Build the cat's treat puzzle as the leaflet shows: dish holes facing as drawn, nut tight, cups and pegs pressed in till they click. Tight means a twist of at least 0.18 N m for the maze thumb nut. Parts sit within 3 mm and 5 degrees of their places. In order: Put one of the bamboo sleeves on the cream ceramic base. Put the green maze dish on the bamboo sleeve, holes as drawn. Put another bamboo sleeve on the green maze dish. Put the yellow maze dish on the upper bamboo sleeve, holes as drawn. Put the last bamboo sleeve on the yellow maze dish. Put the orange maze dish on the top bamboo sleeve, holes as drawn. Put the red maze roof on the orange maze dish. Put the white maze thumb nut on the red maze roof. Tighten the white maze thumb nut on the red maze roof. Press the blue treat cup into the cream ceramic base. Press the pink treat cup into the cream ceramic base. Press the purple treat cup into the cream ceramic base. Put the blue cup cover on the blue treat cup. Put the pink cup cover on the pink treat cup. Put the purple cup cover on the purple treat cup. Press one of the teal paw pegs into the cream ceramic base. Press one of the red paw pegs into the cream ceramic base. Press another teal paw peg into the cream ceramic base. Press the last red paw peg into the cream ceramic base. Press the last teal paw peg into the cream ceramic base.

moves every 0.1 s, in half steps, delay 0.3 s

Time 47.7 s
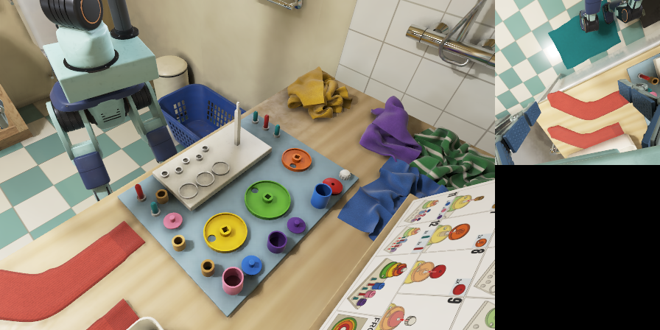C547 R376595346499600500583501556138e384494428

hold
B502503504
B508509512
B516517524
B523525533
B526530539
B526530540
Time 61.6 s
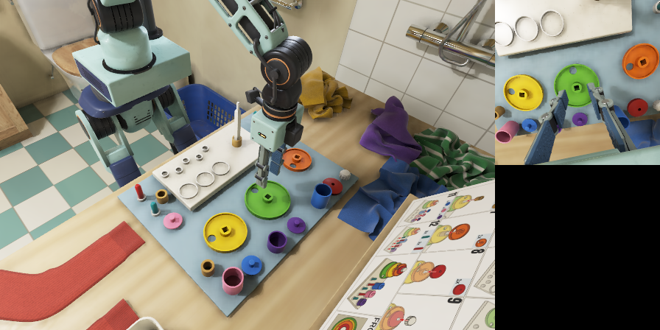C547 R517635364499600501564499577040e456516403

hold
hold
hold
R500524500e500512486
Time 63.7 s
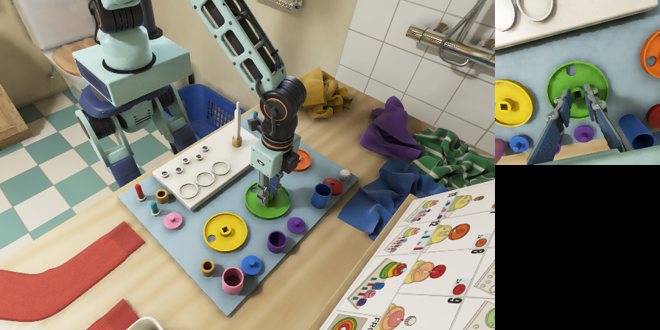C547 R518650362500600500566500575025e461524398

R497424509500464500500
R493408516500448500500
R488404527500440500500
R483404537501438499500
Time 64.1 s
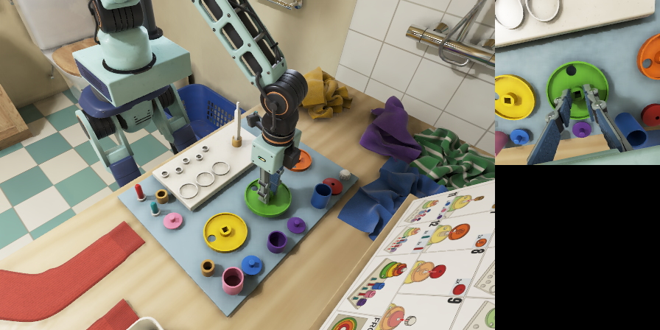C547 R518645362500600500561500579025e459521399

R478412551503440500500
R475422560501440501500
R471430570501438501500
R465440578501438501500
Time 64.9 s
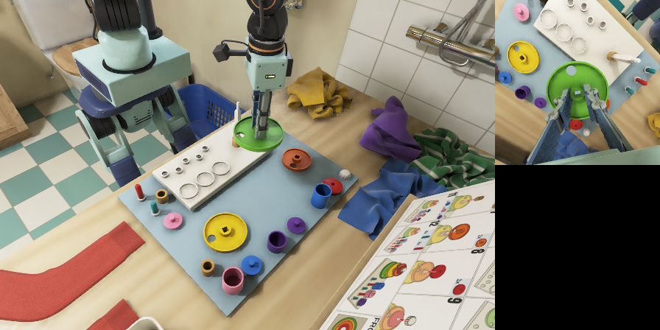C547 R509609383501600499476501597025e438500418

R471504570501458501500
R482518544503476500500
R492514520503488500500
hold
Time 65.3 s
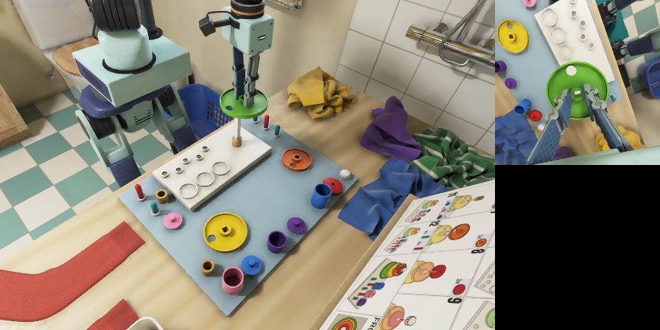C547 R500603402500600499436501577025e430492435

hold
hold
R501518499
R500534500500502500500
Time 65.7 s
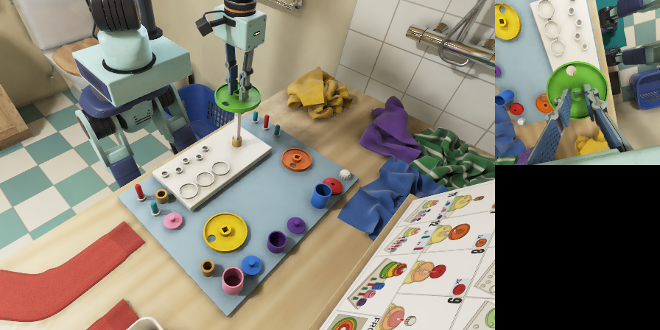C547 R497606408500600500427500569025e428491439

R500540500
R500538500
R500536500
R500538500
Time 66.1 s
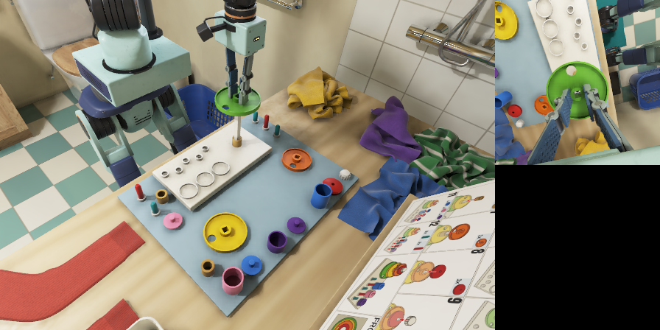C547 R497610408500600500428500569025e430492436

R499550499e517516457
R499566499
R499578499
R499578499
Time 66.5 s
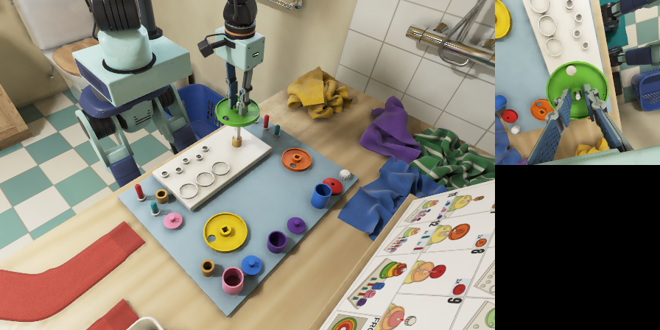C547 R498618408500600500428500569025e432494430

R499564499
R499544499
R499520499
hold
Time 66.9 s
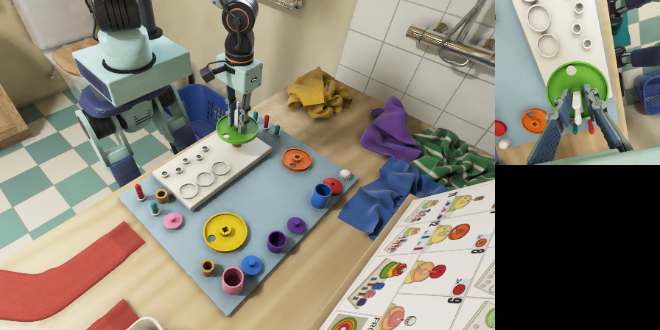C547 R498634408500600500428500569025e439499419

R499502499
hold
R499502499500500500517
hold
hold
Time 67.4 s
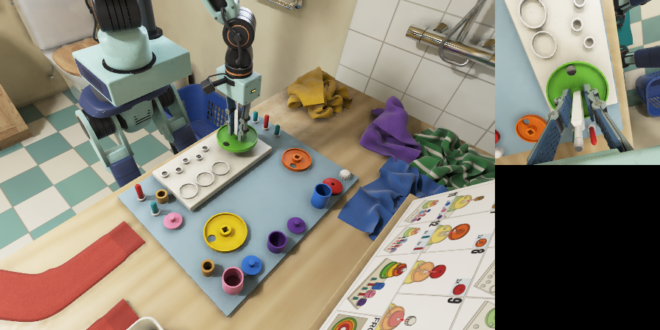C547 R498639408500600500428500569025e442502416

hold
hold
hold
R500498500
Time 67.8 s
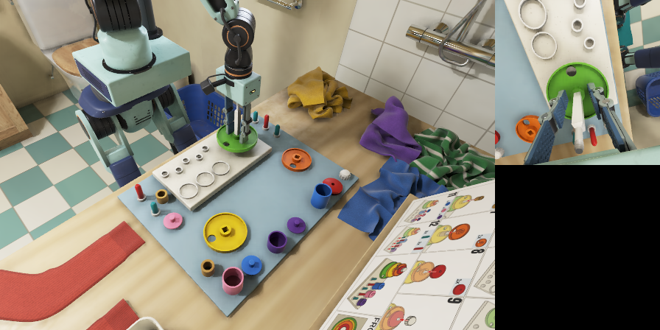C547 R497639408500600500428500569042e442502416

R500482500
R500460500
R500434500
R500416500
R497404497501502501500
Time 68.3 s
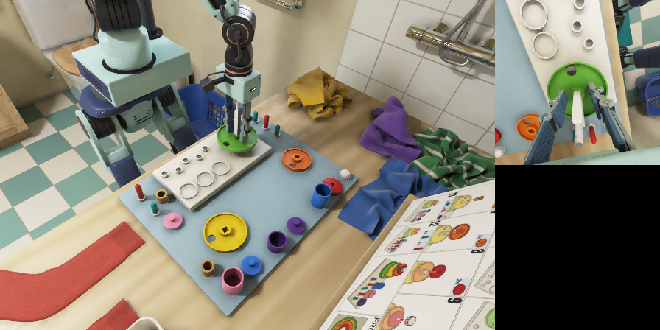C547 R497637408500600500428500569042e441501417

R490408490
R467438465
R443474438
R429500424
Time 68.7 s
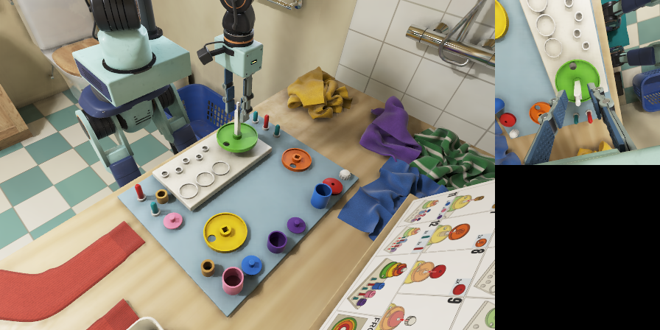C547 R497618408500600500429500570042e433494428

R426512424500502500500
R430520429
R429526427
R433530429
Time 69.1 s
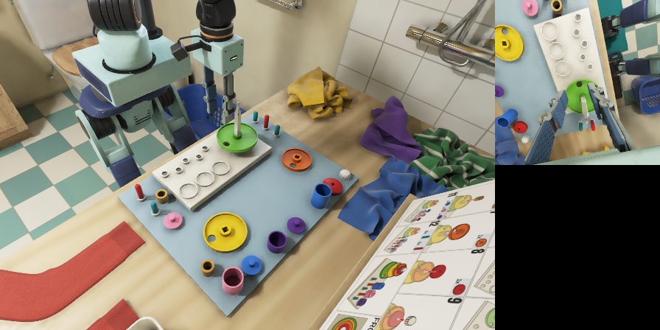C547 R485613395500600501429500570042e426492435

R433534431
R431542430499502501500e474518447
R434548433
R441556440
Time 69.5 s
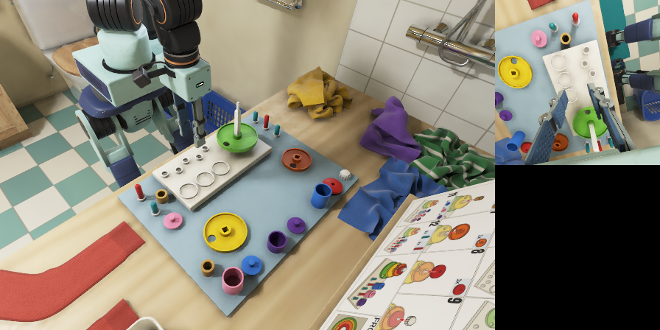C547 R469619379500600501429500571042e423493429

R449560447497502500500
R464558462
R481548482
R496528493
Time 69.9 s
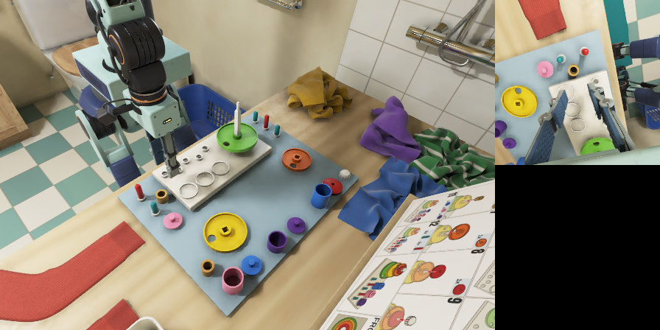C547 R456630366500600501430499571042e417498416

R499508499
hold
hold
R501524501
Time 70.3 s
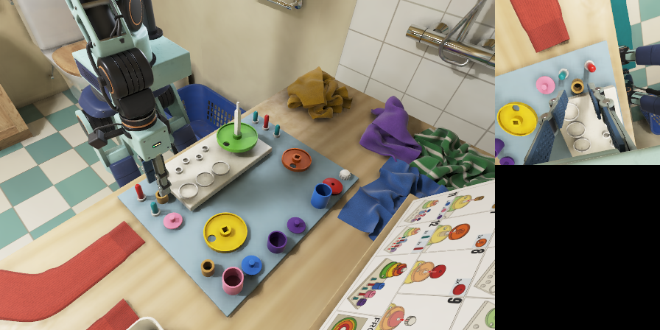C547 R452639361500600500430500572042e416503407

R501548501
R501552501
R500538500
R500520503
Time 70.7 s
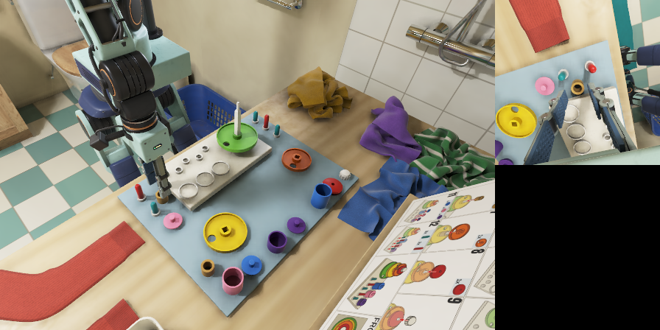C547 R452644362500600500430500572042e417505403

R500508500
hold
hold
R500500500500500500460
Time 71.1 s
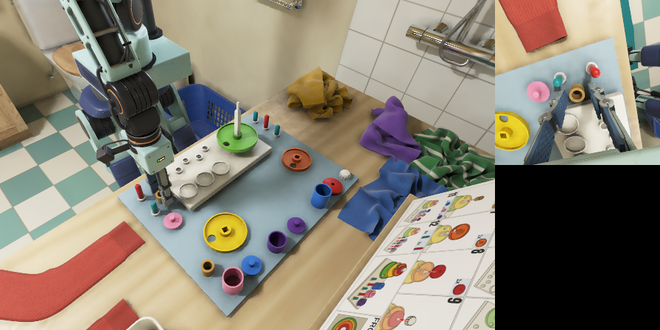C547 R452649362500600500430500572042e418508400

R500500500500500500460
R500500500500500500460
hold
hold
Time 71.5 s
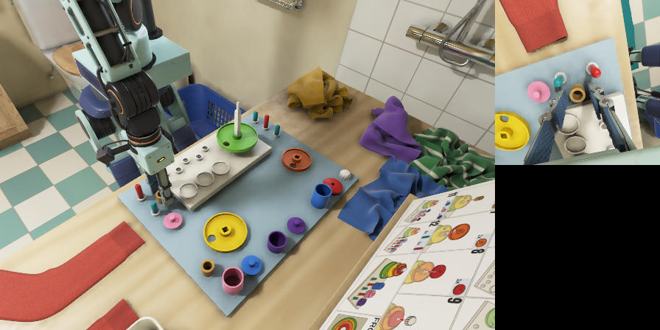C547 R452649362500600500430500572038e418508400

hold
hold
hold
R501474501
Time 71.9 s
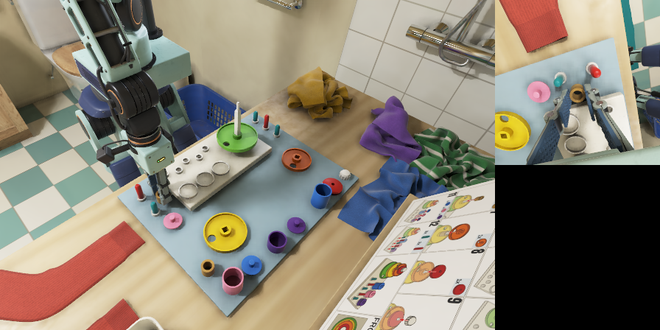C547 R452649362500600500430500572027e418508400

R506448506
R519426521
R533414535
R547416549
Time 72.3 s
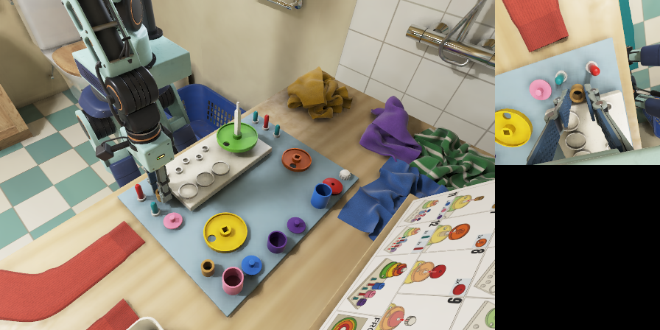C547 R453645362500600500430500572027e418507402

R556424557
R561432563
R564438566
R569444570
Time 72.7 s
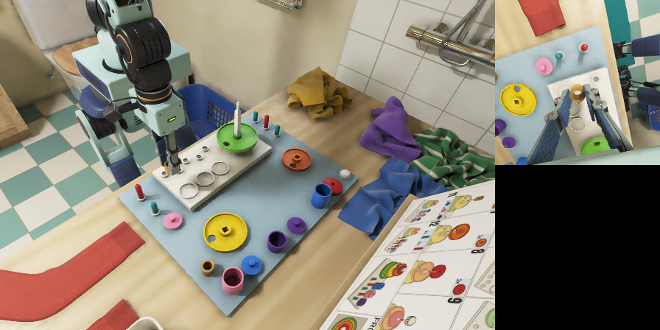C547 R460628370500600499430501572027e419498417

R570448571
R571452573
R573456574
R573462574
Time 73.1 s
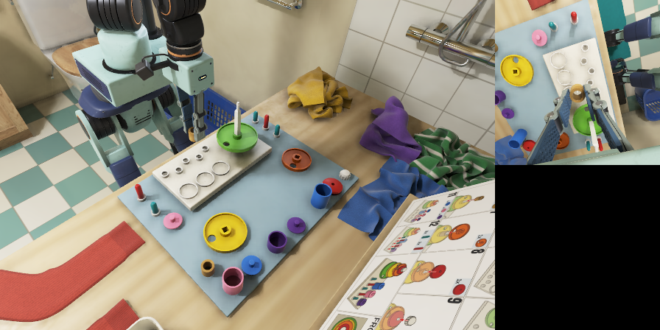C547 R474615385500600499430501572027e423492432

R571468573
R557486556
R541502541
R520508520
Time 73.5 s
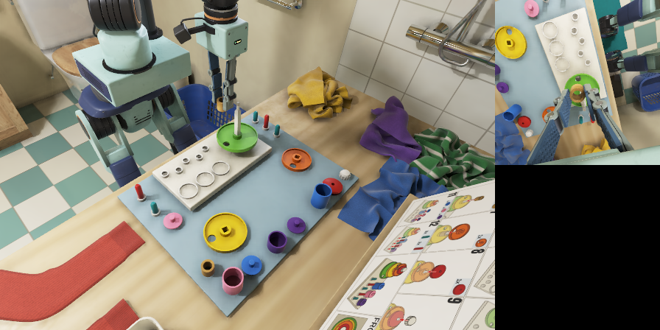C547 R490605401500600499430501572027e426491441

hold
R500500500
hold
hold
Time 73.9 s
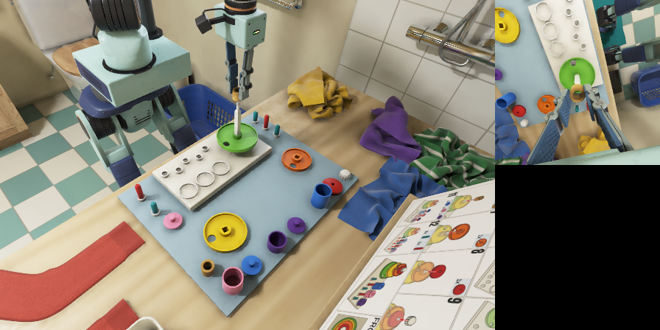C547 R497605408500600500430500572027e428491440

hold
R499500499
hold
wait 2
R500516500
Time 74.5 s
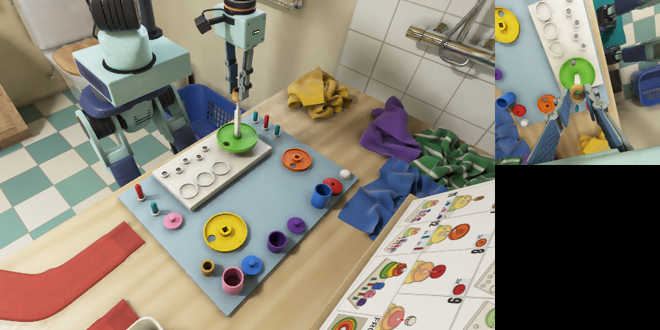C547 R497605408500600500430500572027e428491440

R500530500
R500538500e507510462
R501538499e507510462
R500536500500500500500e510508470
R500532500
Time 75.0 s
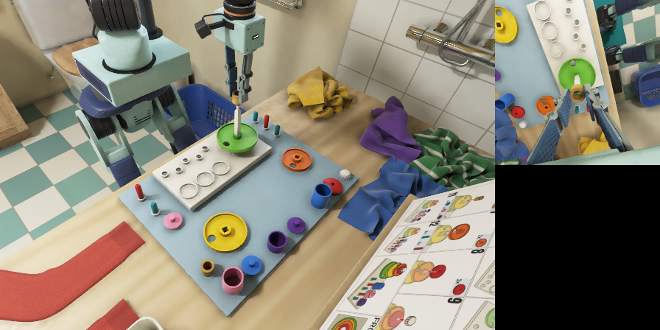C547 R497608408500600500430500572027e429492437

R500540500
R499554499
R499566499
R499570499
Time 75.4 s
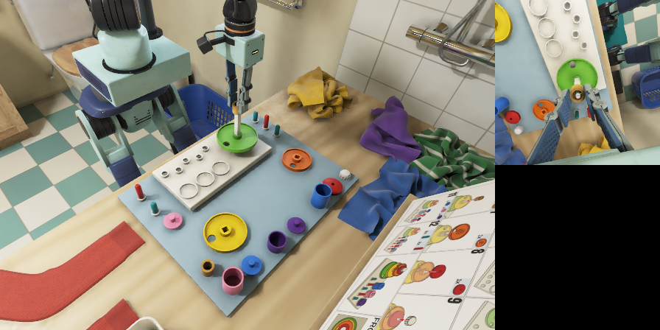C547 R497617408500600500430500572027e432494428

R499556499
R499540499
R500518500
R500506500
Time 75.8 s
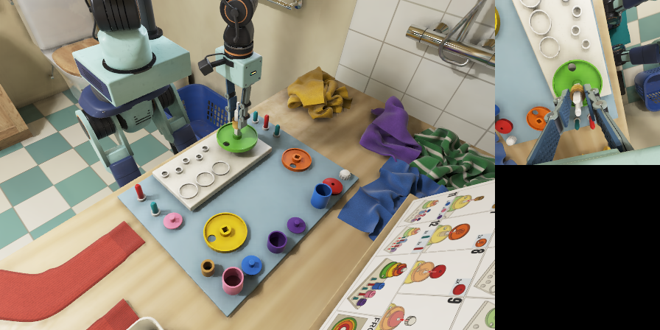C547 R497629408501600500430500572027e436498421

hold
hold
R500502500500500500514
hold
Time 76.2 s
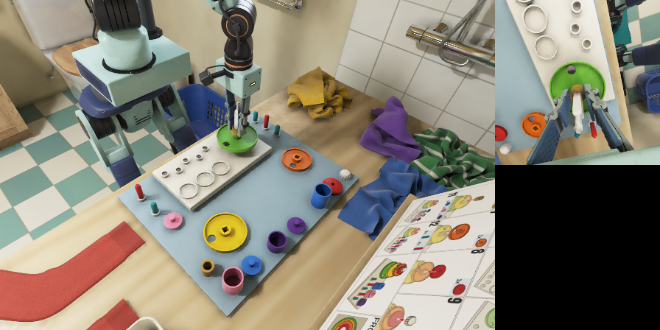C547 R497634408500600500430500572026e439500418

hold
hold
hold
hold
hold
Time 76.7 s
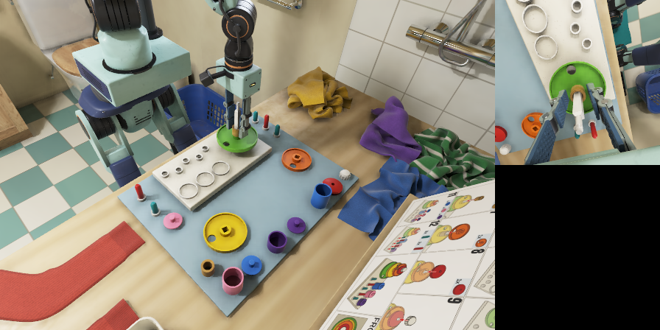C547 R497635408500600500430500572041e439500418

hold
R500490500
R500472500
R500448500500502500500
R500424500500504500500
R500410497500506500500
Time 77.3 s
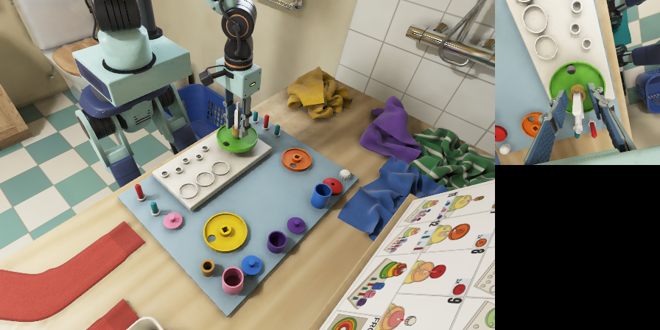C547 R497634408500600500430500572041e439499419

R497402492501508501500
R486416472501508501500
R470440445501508501500
R461468423501508501500
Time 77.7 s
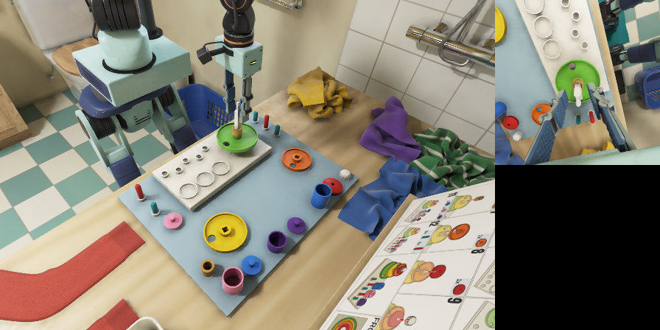C547 R497618408501600499432501574041e432494429

R459498410500508500500
R464522406500508500500
R471534407500508500500
R479544407500508500500
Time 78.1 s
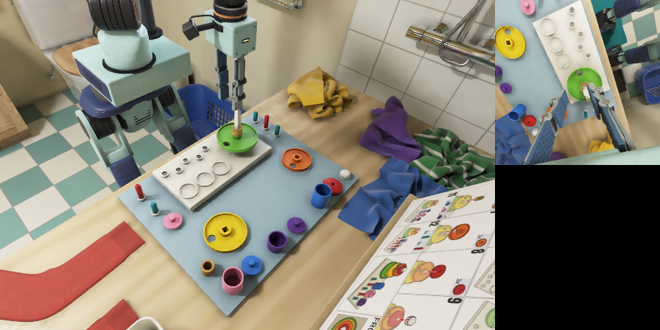C547 R492605397500600500437500578041e427491437

R488550410499508501500e501536414
R496552412497506500500
R506554414497506500500
R513558415497508500500
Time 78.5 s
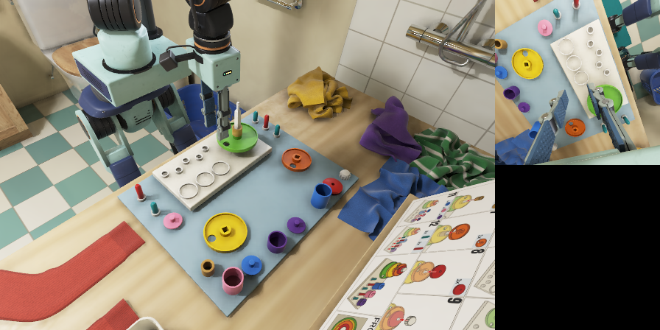C547 R485611377500600501442499581041e426496422

R518560416497508500500
R522560421499508499500
R526560425499508499500
R525560435497506500500
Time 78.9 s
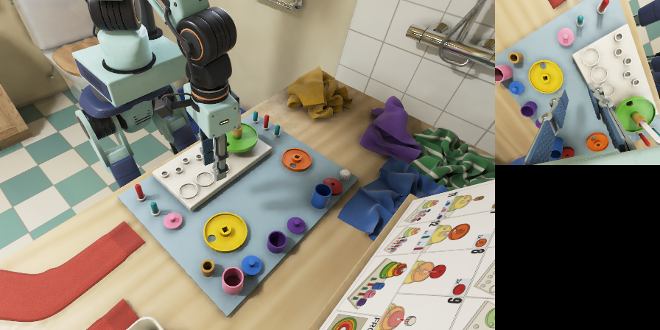C547 R486623358500600501446499584041e429506404

R519548455497504500500
R512528476
R506512491
hold
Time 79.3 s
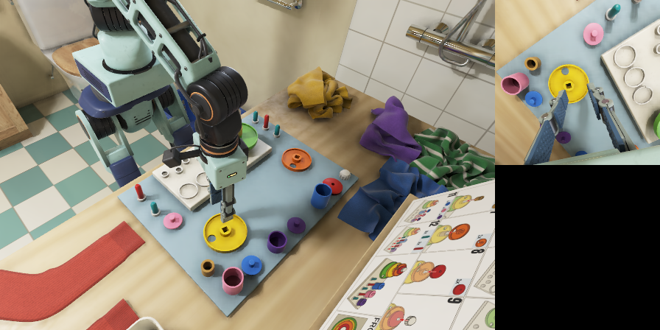C547 R490637342499600501451498587041e435520389

hold
hold
R501500499
R501504499
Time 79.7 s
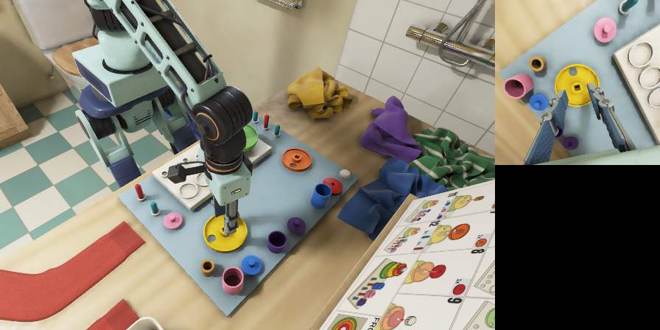C547 R492640339500600501452499587041e437523387

R501522499
R500542500
R500546500
R500540500
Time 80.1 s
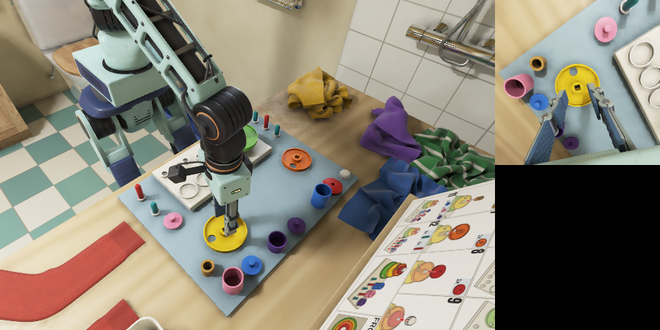C547 R492642338500600500452500588041e437524386

R501522501
hold
hold
hold
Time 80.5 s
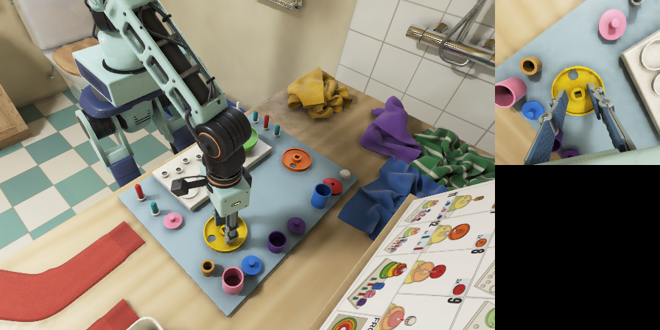C547 R492650338500600501452499587041e439528384

R499500499500500500460
hold
hold
hold
hold
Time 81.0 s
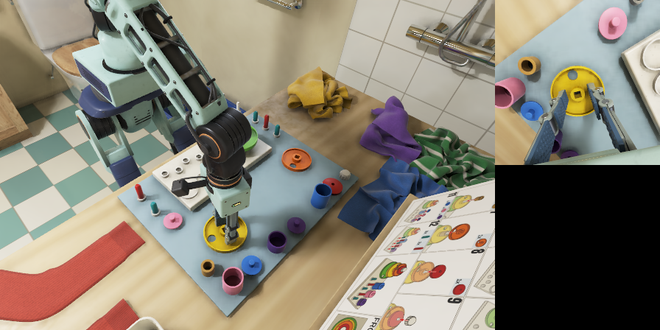C547 R492650339500600500451500587039e439528384

hold
hold
hold
R500478506500514500500
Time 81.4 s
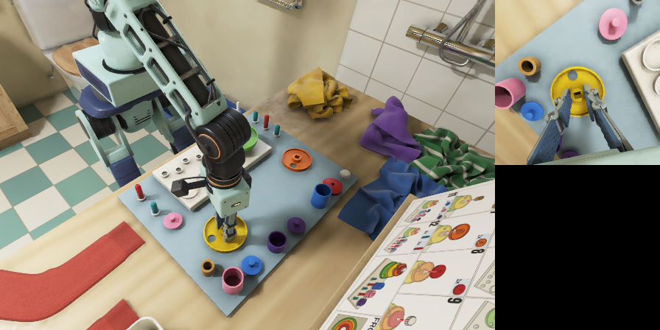C547 R492650339500600500452500587025e439528384

R502456513500532500500
R503444528500548500500
R503444542500562500500
R505446549501566501500
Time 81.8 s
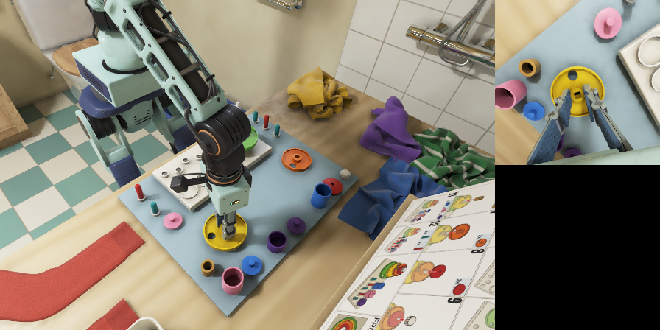C547 R492647339500600500458500591025e439527385

R505448552501568501500
R505450555501568501500
R505452555501568501500
R505452558501570501500e501462554
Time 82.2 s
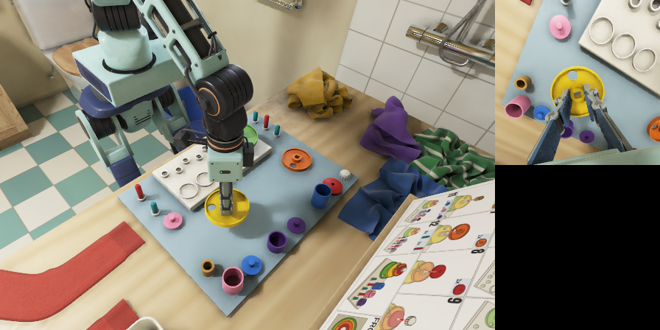C547 R493635348500600500503500600025e440516395

R505456558501570501500
R505456558501570501500
R505456558501568501500
R505458561501568501500
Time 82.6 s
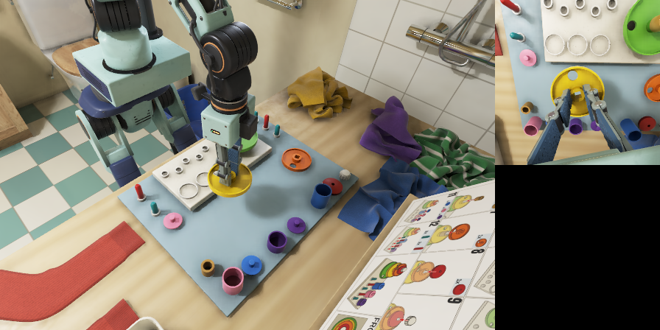C547 R494625361500600499552500585025e440506408

R505460561501568501500
R505460561501568501500
R505462564500568500500
R505464564500568500500
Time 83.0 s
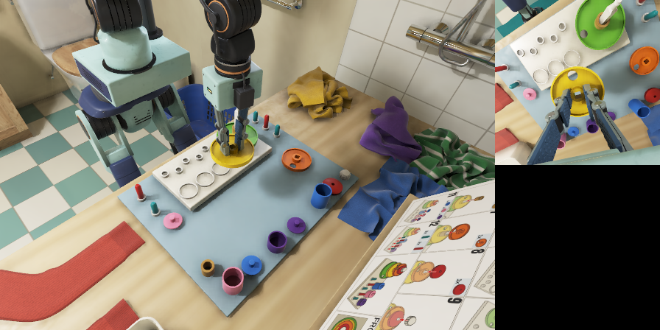C547 R495616373500600499587500548025e440499421

R505466564501568501500
R505468564503568500500
R505472566503568500500
R505478569501568501500
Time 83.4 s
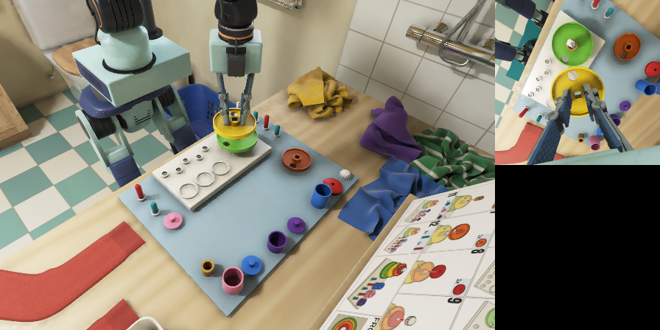C547 R496607387500600499600500499025e437494434

R505490566501566501500
R505512552500554500500
R503528531500538500500
R500524514501520501500
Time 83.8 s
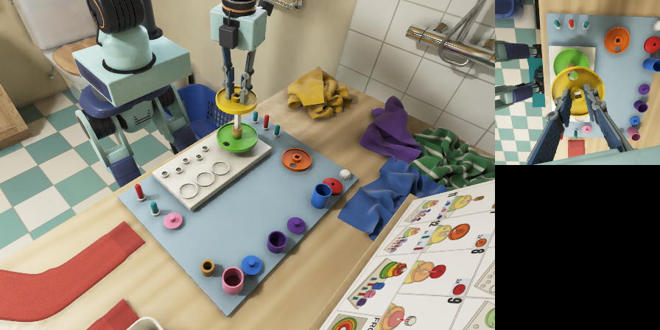C547 R497602404500600500583500444025e431491445

hold
hold
hold
R503516500
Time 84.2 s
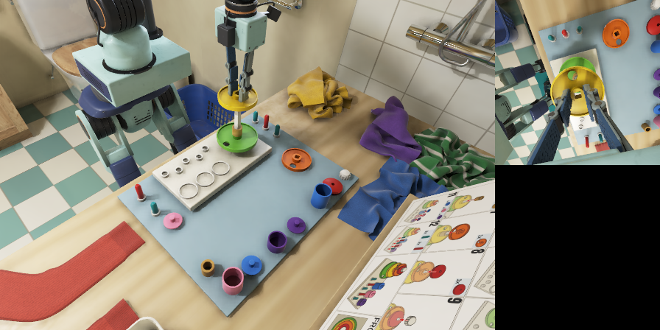C547 R497606408499600500572500431025e432491445

R503532503500498500500
R501540501
R500538500
R500536500
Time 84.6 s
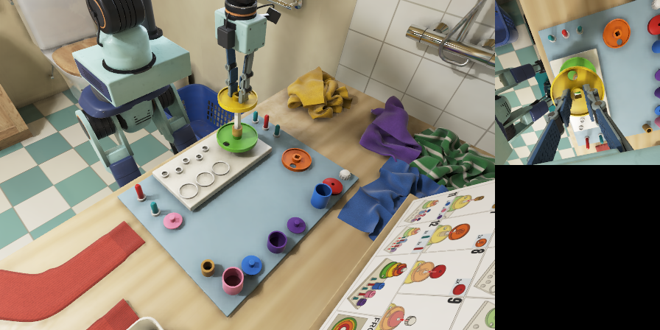C547 R497608408499600500572500431025e433491444

R500536500
R500546500
R500558500
R500554500
